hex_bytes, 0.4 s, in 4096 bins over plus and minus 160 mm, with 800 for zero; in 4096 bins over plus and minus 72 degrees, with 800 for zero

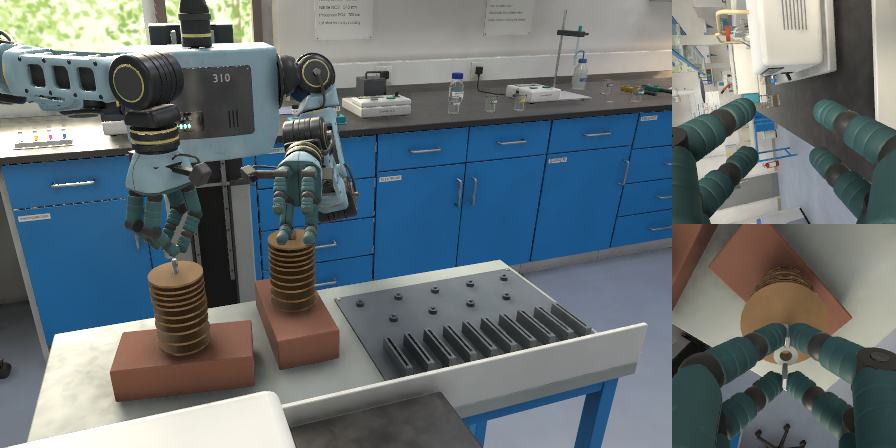R -232 317 678, 0 100 0, -56 0 -83, 0, tips 19 -5 130, 19 10 130, -19 8 130, -19 -7 129. L -57 282 667, -3 28 -96, 1 96 28, 35, tips 18 26 131, 19 -26 131, -19 -26 131, -19 26 131. Base. Camera 534, 0 39 92, 100 0 0

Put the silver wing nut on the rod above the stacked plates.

8237FE844800800800FFF800800800800800800800800800800800800800800800800800800AD5800800800800800800800800800800800800800800800
